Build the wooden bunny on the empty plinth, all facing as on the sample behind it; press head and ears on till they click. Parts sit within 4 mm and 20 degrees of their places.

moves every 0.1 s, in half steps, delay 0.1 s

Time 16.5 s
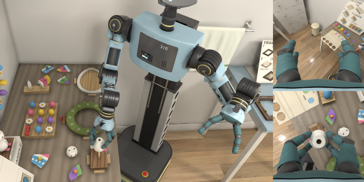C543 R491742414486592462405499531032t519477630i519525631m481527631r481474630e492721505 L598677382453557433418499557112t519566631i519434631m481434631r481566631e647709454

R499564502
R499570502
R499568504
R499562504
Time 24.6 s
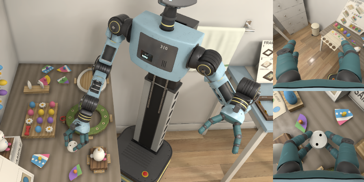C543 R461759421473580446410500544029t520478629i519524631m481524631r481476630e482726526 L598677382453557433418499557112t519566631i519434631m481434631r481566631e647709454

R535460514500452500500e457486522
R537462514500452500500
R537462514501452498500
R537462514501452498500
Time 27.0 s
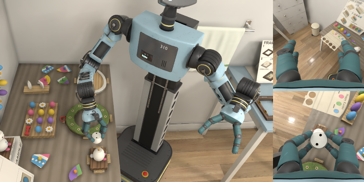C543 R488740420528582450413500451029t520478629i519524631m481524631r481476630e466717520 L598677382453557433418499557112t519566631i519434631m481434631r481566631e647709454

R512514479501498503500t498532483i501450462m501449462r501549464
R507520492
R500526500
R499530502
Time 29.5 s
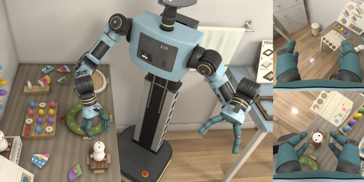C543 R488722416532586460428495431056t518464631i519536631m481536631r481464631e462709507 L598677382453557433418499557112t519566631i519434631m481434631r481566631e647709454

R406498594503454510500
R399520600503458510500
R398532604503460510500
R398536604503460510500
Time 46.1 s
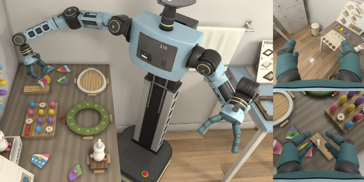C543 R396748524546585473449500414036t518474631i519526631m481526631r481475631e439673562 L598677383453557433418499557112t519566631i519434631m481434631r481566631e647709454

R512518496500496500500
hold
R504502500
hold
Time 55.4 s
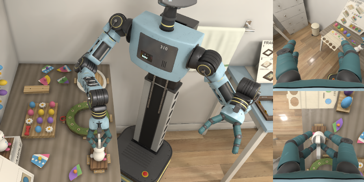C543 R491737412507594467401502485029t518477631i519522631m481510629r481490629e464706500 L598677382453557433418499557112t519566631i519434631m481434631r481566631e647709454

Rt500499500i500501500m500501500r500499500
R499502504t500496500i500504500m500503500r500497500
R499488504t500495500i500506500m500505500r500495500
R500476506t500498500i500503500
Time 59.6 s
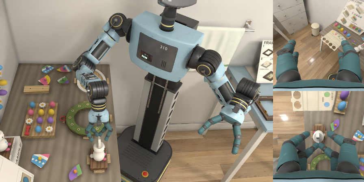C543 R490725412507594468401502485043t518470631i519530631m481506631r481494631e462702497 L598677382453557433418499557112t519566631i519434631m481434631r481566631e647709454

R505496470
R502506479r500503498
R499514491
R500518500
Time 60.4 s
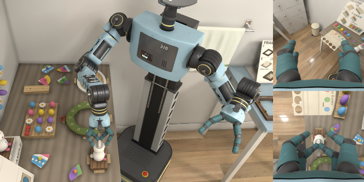C543 R492726406507594467401502485043t518470631i519530631m481507629r481494628e465700493 L598677383453557433418499557112t519566631i519434631m481434631r481566631e647709454

Rm500490497r500510498
Rm500486495r500512498
Rm500485495
Rm500484494r500512497
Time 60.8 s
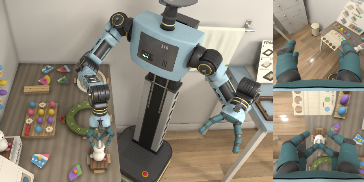C543 R492726406507594467401502485043t518470631i519530631m481508629r481496628e465700492 L599677383453557433418499557112t519566631i519434631m481434631r481566631e647709454

Rm500483493r500513496
R496520500m500491497r500506498
R496508500m500501500r500499500
R495490502t500498500i500502500m500503500r500497500
R496468505t500495500i500505500m500506500r500495500
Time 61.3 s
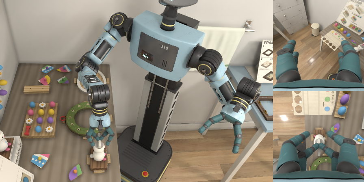C543 R492726406507594468401502485043t518470631i519530631m481508630r481495629e465700492 L598677383453557433418499557112t519566631i519434631m481434631r481566631e647709454

R495448519492500499500t500489500i500511500m500517500r500481501e479490509
R493432547481498499500t500483500i500518500m500532501r500464502
R486436576471494497500t500489500i500512500m500529501
R480448597465492497500t500497499i500504499
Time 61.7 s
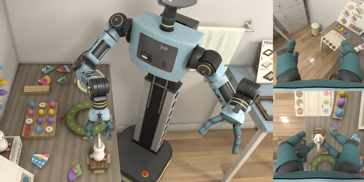C543 R491718409507592463401501485069t518457632i519542632m481529632r481473631e463699494 L598677382453557433418499557112t519566631i519434631m481434631r481566631e647709454

R478462596465492495500
R481472583471492497500t500502500
R488482558479494498500r500498500
R496490533
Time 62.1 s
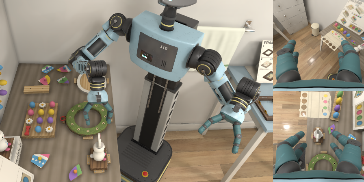C543 R488711423511584446402500481070t518457631i519543631m481542631r481458631e455704510 L598677383453557433418499557112t519566631i519434631m481434631r481566631e647709454

hold
hold
hold
R499500504
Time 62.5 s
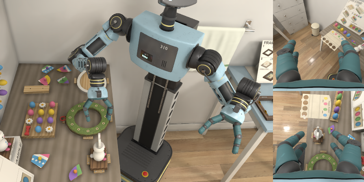C543 R488711426511582444402499480070t518457631i519543631m481542631r481458631e453705516 L598677382453557433418499557112t519566631i519434631m481434631r481566631e647709454

hold
hold
R499500504
hold
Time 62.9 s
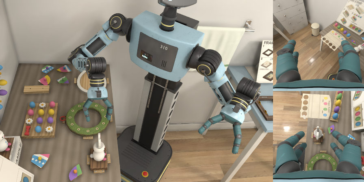C543 R488711426511582444402499479070t518457631i519543631m481542631r481458631e453705516 L598677382453557433418499557112t519566631i519434631m481434631r481566631e647709454

hold
hold
hold
hold
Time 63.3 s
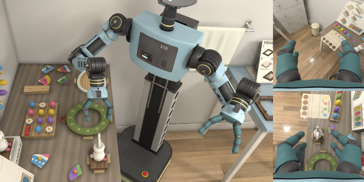C543 R488711426511582444402499479070t518457631i519543631m481542631r481458631e453705516 L598677382453557433418499557112t519566631i519434631m481434631r481566631e647709454

done
